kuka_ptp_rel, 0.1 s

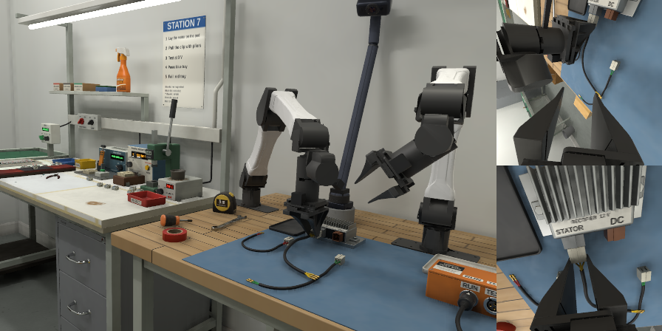R joints 57 36 76 67 90 56, 249 57 836, 0 0 -100, -1 100 0, 22. L joints -9 -3 108 69 41 0, 314 212 978, 20 -73 -65, -3 66 -75, 46. Camera 1124 542 1146, -77 -62 -15, -63 77 4

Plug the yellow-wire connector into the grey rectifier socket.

R: PTP_REL {A1 0.10, A2 -0.04, A3 0.13, A4 -0.04, A5 0.03, A6 0.11}
R: GRIP(11.8)
